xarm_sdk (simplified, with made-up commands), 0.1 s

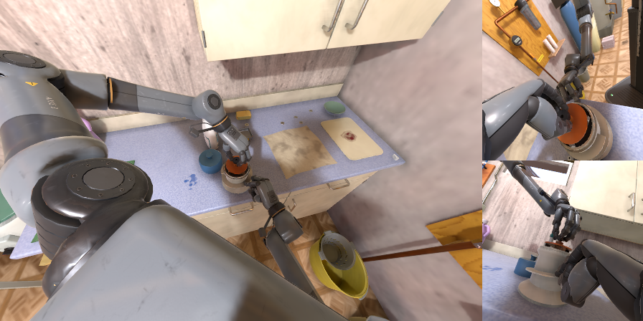R 392 166 60, 22 81 -54, 52 37 77, 0, tips 24 44 81, 24 50 125, 6 44 75, -13 40 67. L 412 232 160, -1 1 -100, -3 100 1, 19, tips 17 -29 123, 25 -62 124, 6 -66 124, -14 -42 57. Base. Head 30 54. Camera 112 38 647, 51 29 -81, 50 -87 0
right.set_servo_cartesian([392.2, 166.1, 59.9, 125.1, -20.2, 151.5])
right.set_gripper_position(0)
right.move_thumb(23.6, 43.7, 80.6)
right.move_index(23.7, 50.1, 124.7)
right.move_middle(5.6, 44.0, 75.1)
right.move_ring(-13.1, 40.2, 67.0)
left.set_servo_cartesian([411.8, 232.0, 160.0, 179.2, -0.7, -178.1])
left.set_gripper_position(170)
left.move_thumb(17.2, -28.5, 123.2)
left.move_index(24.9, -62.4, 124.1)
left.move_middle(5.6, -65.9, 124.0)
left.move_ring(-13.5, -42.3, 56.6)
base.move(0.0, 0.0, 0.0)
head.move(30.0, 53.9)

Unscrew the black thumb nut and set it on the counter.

right.set_servo_cartesian([392.4, 164.9, 54.0, 125.8, -20.1, 151.2])
right.move_thumb(23.7, 44.1, 80.1)
right.move_index(23.7, 46.2, 122.4)
right.move_middle(5.6, 43.3, 75.0)
right.move_ring(-12.6, 39.7, 67.2)
left.set_servo_cartesian([413.3, 231.6, 161.9, 179.6, -0.6, -154.1])
left.set_gripper_position(38)
left.move_thumb(18.1, -43.9, 118.9)
left.move_index(24.0, -54.4, 121.5)
left.move_middle(5.6, -57.9, 121.4)
left.move_ring(-13.3, -41.6, 57.1)
